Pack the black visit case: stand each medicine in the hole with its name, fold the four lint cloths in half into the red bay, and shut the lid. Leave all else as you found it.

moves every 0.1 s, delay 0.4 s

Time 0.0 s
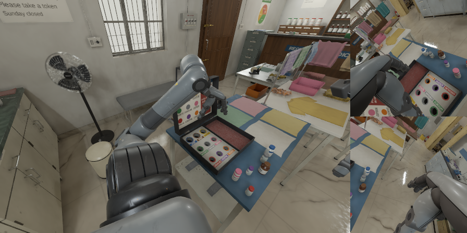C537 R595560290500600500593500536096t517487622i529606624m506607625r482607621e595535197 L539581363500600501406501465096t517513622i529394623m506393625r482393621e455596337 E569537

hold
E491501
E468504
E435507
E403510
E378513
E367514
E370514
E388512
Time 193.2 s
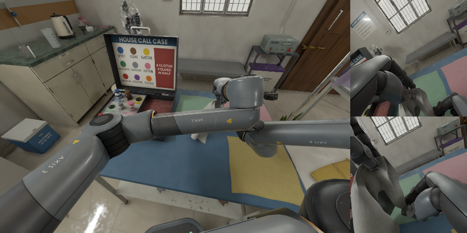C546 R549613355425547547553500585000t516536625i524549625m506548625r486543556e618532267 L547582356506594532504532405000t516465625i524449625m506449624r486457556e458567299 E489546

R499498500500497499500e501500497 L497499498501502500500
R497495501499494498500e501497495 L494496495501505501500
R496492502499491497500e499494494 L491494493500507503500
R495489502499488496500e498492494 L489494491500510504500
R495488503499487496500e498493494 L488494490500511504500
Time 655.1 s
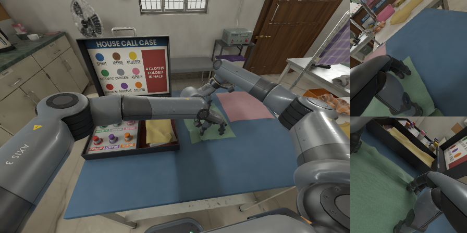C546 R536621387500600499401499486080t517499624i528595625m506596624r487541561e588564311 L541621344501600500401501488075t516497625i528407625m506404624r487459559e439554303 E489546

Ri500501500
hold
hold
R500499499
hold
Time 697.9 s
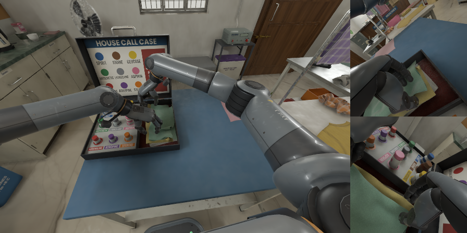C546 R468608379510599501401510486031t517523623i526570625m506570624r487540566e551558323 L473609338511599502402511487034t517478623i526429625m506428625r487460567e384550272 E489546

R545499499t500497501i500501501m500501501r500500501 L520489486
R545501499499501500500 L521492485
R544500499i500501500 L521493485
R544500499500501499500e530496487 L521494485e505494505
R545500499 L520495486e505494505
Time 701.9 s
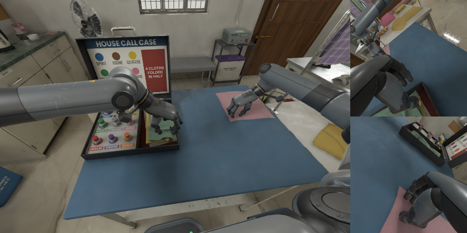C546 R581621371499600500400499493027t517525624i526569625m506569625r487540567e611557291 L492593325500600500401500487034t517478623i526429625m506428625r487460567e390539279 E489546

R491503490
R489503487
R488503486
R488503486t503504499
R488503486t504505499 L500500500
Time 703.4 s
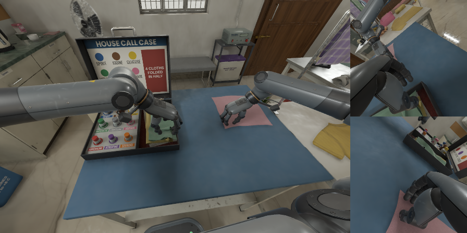C546 R568621357500600500400500494024t518528623i525566624m506569624r487540567e616550281 L492593325500600500401500487034t517478623i526429625m506428625r487460567e390539279 E489546

R486503488t501502499
R486503489e500495499
R486503489t501503499i500504500
R489503491
R492503493
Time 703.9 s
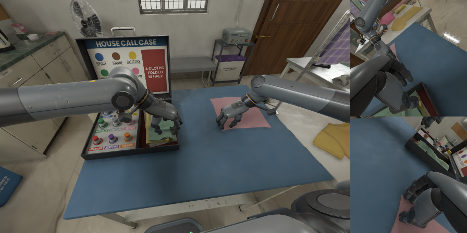C546 R562621352500600500400500494029t517524624i525569625m506569625r487540567e617548279 L492593325500600500401500487034t517478623i526429625m506428625r487460567e390539279 E489546

hold
hold
hold
R499497501
R500491505
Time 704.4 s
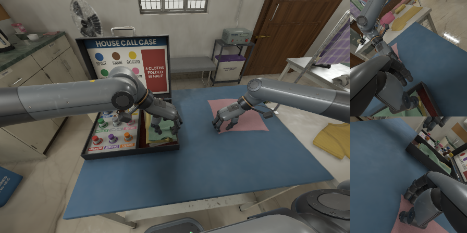C546 R557621348500600500400500494027t517525623i526569624m506568624r487540567e617546278 L492593325500600500401500487034t517478623i526429625m506428625r487460567e390539279 E489546

R504491514t500500501i500499500
R508495521i500497500m500499500
R509497524t500499500
R510498525i500498500
R510499525
R509499524
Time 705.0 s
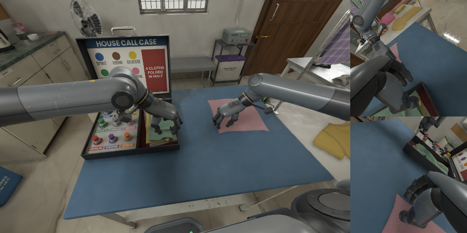C546 R558618352500600500400500494028t517526624i526571625m506570625r487540567e617546279 L492593325500600500401500487034t517478623i526429625m506428625r487460567e391539279 E489546

R509499524
R509501525
R508504525
R508508522
R505509513
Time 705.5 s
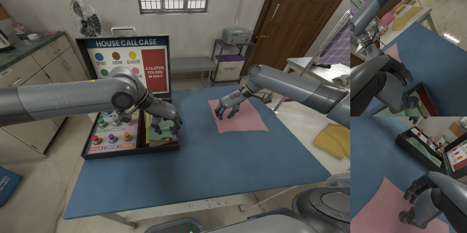C546 R564617366499600499400499493027t517525623i525569625m506569625r487540567e613554287 L492593325500600500401500487034t517478623i526429625m506428625r487460567e390539279 E489546

R502509505
hold
hold
R500503500t499500500
hold
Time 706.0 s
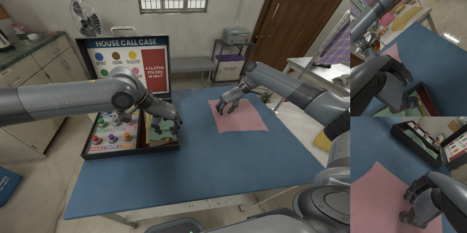C546 R567621376499600499400499493027t517525623i525569625m506568625r487540567e606560295 L492593325500600500401500487034t517478623i526429625m506428625r487460567e390539279 E489546

Re500497501
R498503499m500501500
R495503497
R491503496i500501500m500501500
R488503495
R486503494
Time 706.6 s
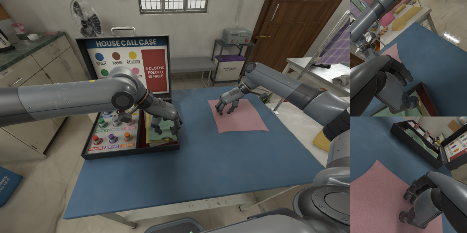C546 R567621376499600500400499493027t517525623i525568625m506568625r487540567e606560296 L492593325500600500401500487034t517478623i526429625m506428625r487460567e391539279 E489546

R486503494t502505500i500502500m500501500
R486503494t502506500i500503500
R486503494t503507499
R487503494t503509499
R487503494t503510499
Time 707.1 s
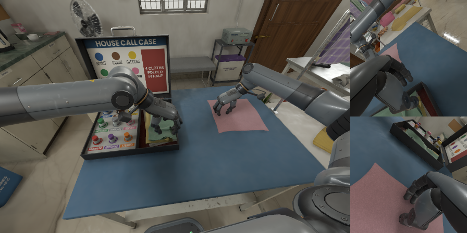C546 R563621375500600500400500494031t515521624i525567624m506568624r487540567e607559295 L492593325500600500401500487034t517478623i526429625m506428625r487460567e390539279 E489546

R487503494t503509499i500501501
R486503493
R486503493t503508499
R487503494
R487503494
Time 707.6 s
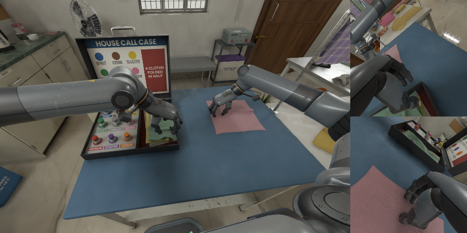C546 R557621372500600500400500494030t516523624i526569624m506569624r487540567e607559295 L492593325500600500401500487034t517478623i526429625m506428625r487460567e390539279 E489546

R487503494500500501500t501504499i500504501m500500501
R489503495
R493503496
R495503498t500502499i500505501
R497503498t499500500m500502501
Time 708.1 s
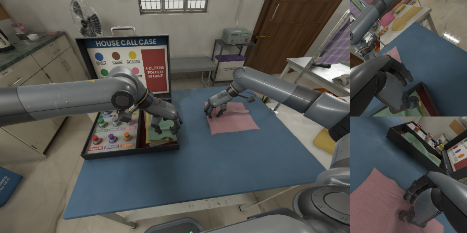C546 R551621370500600500400500494025t518527624i525567624m506569624r487540567e608559294 L492593325500600500401500487034t517478623i526429625m506428625r487460567e390539279 E489546

hold
Rt499499500i501507501m500503501
Rt499498500
Rt499498500m500504501
Rt499497500i501506501
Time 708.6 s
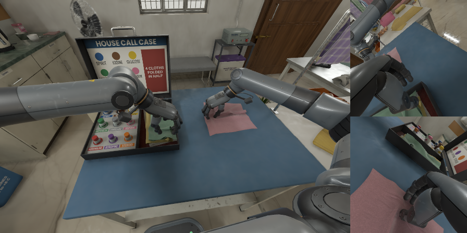C546 R548621369499600500400499494022t518529623i525567624m506567624r487540567e608559294 L492593325500600500401500487034t517478623i526429625m506428625r487460567e390539279 E489546

Ri501506501 Lt500498500i500501500m500502500
R499500499t499498500 L507501503t500497500
R500495500i501506501m500504501 L516502507t500492499i500503500m500504499r500500499
R501492504t500499500 L526502511t500498500m500502500r500500501
R503490509i500498499m500499499e495495507 L534502513t500496499i500503499m500503499r500500499
R503492513i500496499m500498499 L537503514t500502500i500501500m500500501r500500501
R503496516i500496499m500498499 L537504515m500499500
R502498517i500497500 L537505515i500499501e534501520
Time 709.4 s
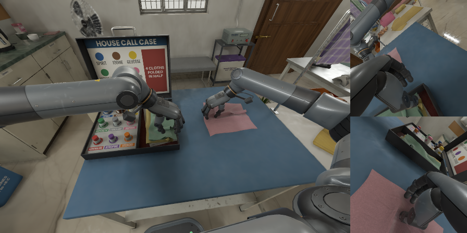C546 R548620369499600500400499494030t516525623i526573625m506571625r487540567e608559294 L495593326500600500401500487029t517475623i526430625m506430625r487460566e393540282 E489546

R503498517m500499500 L537506516
R503499517 L536509516
R503499517 L534514515501500499500m500501500
R503499516 L532518515
R502499517 L531519516
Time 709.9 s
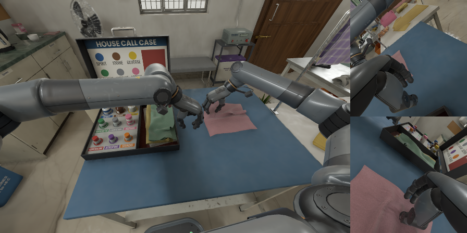C546 R549617376499600500400499494029t517525623i526569624m506569624r487540567e604560299 L515596334500600499401500487027t517474623i525432625m506431625r487460567e411541294 E489546

R502500517 L531520516501500499500e535512507
R503500517 L531520516e536511505
R504501516 L531521516e538515502
R504502516 L529523515501500499500e538518500
R503503513 L522521512e531514498
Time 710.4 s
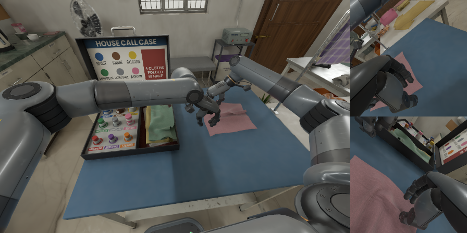C546 R551616385499600500400499493028t516525623i525568625m506569624r487540567e597562305 L534603342500600499401500487027t517475623i525431625m506432624r487460567e430547302 E489546

R502504507 L514516508
R501502503 L507509504
hold
hold
R500502499 L499502501
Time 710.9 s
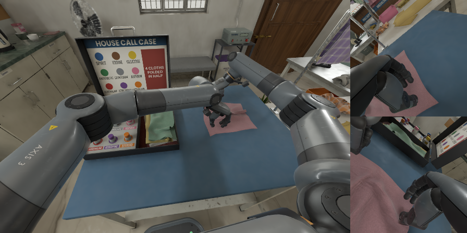C546 R553618393499600499400499493028t516525623i525568625m506569624r487540567e587562312 L550615350501600499401501487027t517475623i525431625m506432624r487460567e451555302 E489546

R500504499 L499505502
R499506498 L499507502
R499508497 L498507502
R499506497 L498506501
R499503498 L499504500
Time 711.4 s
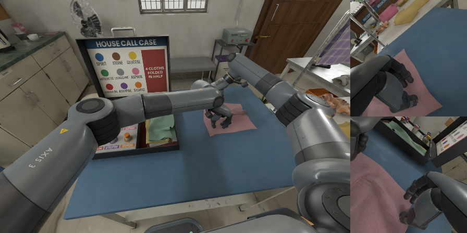C546 R553619394499600500400499493028t516525623i525568625m506569624r487540567e586563313 L552618351501600500401501487027t517475623i525431625m506432624r487460567e454557302 E489546

Rt501502500i500499500m500499500
R500503500t501506499i500497499m500497499r500500497
Lt500500501i500500499
Rr500500497
Rt501504500i500499500r500500497
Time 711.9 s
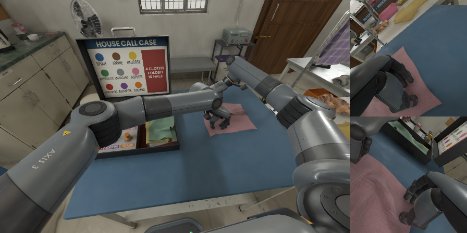C546 R553622393499600500400499494028t516524623i525568625m506568624r487540567e587564312 L551621352502600500401502487027t517475623i525431625m506432624r487460567e454559302 E489546

R499502500t501502500r500500497
R497502500m500501501r500501498 L499503499
R495502500 L497503497t501501500
R492502500t501502500r500500501 L495503496t501502500
R490502500t501502500r500500502 L493503494
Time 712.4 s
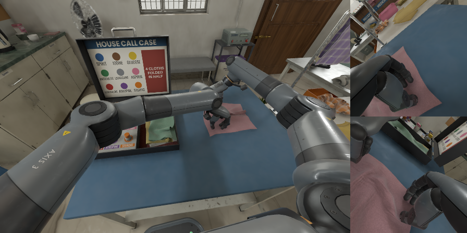C546 R553622394499600500400499494023t516526623i525565624m506565623r487540562e587564312 L551621352501600500401501487026t517474624i526431624m506432624r487460567e454559302 E489546

R488503499i500501501 L492503493t502504501i500500501
R488503499t500503500r500500502 L492503494t502505501
R488503500 L493503494
R488503500r500499502 L493504493t501505501i500502500
R488503500 L492504493t501505501
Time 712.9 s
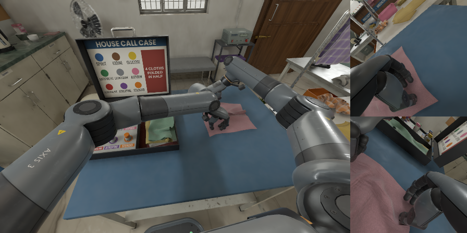C546 R550622394500600500400500494027t517523624i525565624m506566624r487541562e586564312 L549621350501600501401501487025t516472623i526431624m506432624r487460567e451558302 E489546

R488503500 L492504494i500503499
R488503500r500500501 L492504494t501505501
R488503500 L492504494t501506501i500503499e491496500
R490503500i500501500 L493504495i500502500
R493503500 L495504496t501508501
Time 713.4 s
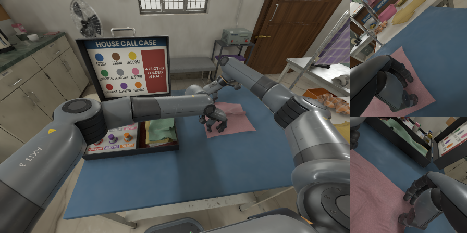C546 R545621394500600500400500494030t516520624i525565625m506566624r487540565e585565313 L546621348502600501401502487027t517474623i526430625m506432624r487460567e445558303 E489546

hold
Lt502508501
R497503500 Lt502508501
hold
Li500499500
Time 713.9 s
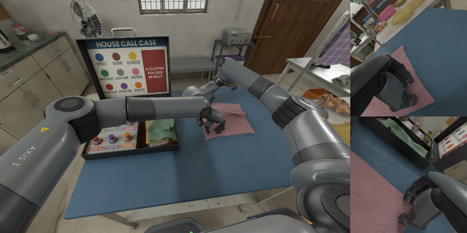C546 R542622394500600500400500494030t516520624i525565624m506566624r487540566e584565313 L544621346502600501401502487025t516473623i525432625m506432624r487460567e442556303 E489546

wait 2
R497503500 L497504499
R494503499 L495503499t502508501
R491503499 L492503498
R488503498 L489503498
R486503497 L488503498
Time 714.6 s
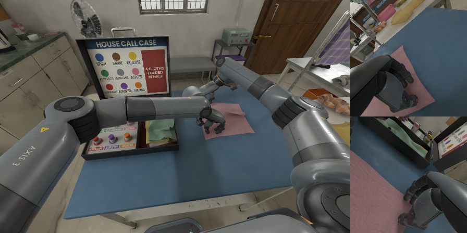C546 R541622394500600500400500494030t516520624i525566625m506566624r487540566e584565313 L544621346502600501401502487026t517475623i525432625m506432624r487460567e441556303 E489546

R486503497499500502500e500499500 L487503499t500506501
R486503497 L487503499
R486503497 L486503499t499506501
R485503497 L486503499
R485503497 L487503499t498506501
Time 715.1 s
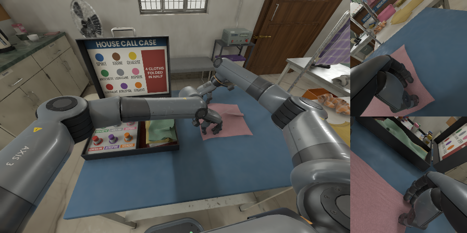C546 R537622393500600500400500494030t515519624i525565624m506566624r487540566e584565313 L540621345502600501401502487028t518476623i525432625m506432624r487460567e438556303 E489546

R486503497500500502500 L488503499
R489503497 L489503499e492497499
R492503498 L492503500
Ri500503500m500502500r500500501
Rt502508499 Lt499507501
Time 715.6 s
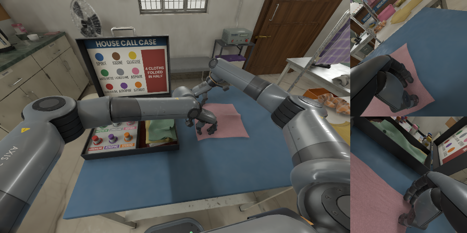C546 R531621391499600500400499494031t515519624i525566624m506566624r487540566e583565314 L534620344502600500401502487027t518475624i525432625m506432624r487460567e432555302 E489546

Rt503509498
Rt503510498 L497503500
R497503500t503509498
Rt502508499 Lt499507501
Rt502507499 L498503501
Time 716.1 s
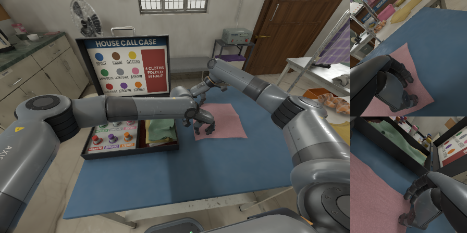C546 R529621391498600500400498494032t515520624i525568625m506568624r487540566e583565314 L532620344501600500401501487027t517475624i525432625m506432624r487460567e430554302 E489546

hold
hold
hold
R500496500t501498500i500505500m500506500 L499497501t498513501i501495500m500494500
R504489499500500499500t501497500 L502491502
R515488499500500500500t500494501 L513489504500501502500t500508500
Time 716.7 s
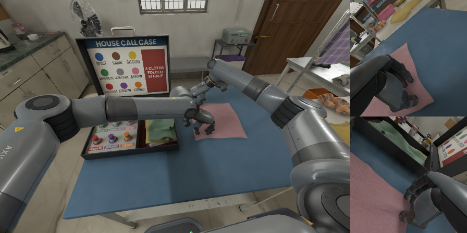C546 R528621391498600500400498494026t517526623i525569624m506568624r487540566e583565314 L532620344501600500401501487027t517475624i525432625m506432624r487460567e430554302 E489546

R525491498500500503500t499494501 L523491504500503504500t501497499i500498500m500499500
R530495497499501505500 L529495504500504505500t501494499
R531497498499501505500 L529497505500503505500t501494499
R530500498499501504500e511496494 L527499504500503504500
R526501499500501503500e509497494 L524501504500502503500
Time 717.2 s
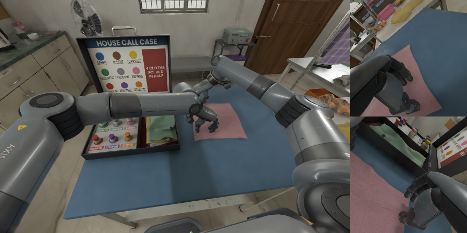C546 R533617390498600500400498494034t518523623i526573625m506574624r487540566e586564312 L536617345499600500401499488044t516487625i526427625m506426624r487460567e433553302 E489546

R519503499 L518503503
R511505499 L511504502
R505504500 L504503502
hold
hold
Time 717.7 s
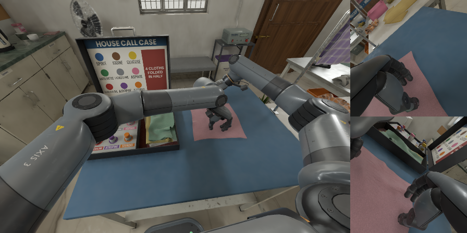C546 R548617389490599500401490496038t517520624i526573625m506574624r487540566e593563308 L550617347491600499401491494038t517480623i526426625m506426624r487460567e453554302 E489546

L500500499
hold
R499501500 L499502500
R497503500 L498503500
R497506500 L497504499
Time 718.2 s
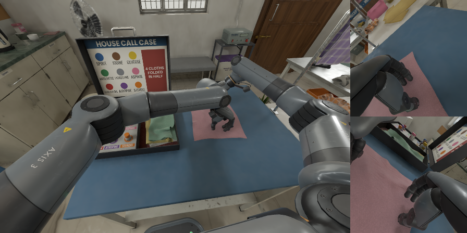C546 R550618389490599500401490496038t517520624i526573625m506574624r487540566e593564307 L551618347491600499401491493038t517480623i526426625m506426624r487460567e457555301 E489546

R497507499 L496505499
R497505499 L497505499
R498503500 L498503499
hold
hold
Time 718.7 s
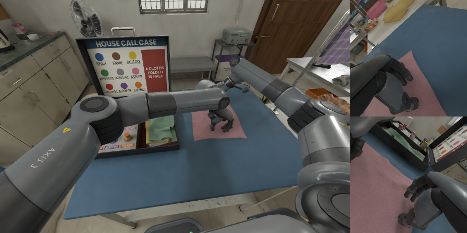C546 R549620389490599499401490496038t517520624i526573625m506574624r487540566e593565308 L551619347491600500401491493038t517480623i526426625m506426624r487460567e456555301 E489546

hold
R498503500 L498501499
R496503500t499502499 L496501499
R494503499 L495502500i500501500
R493503500 L493502500e496496502
R492502500t500506499 L492502500
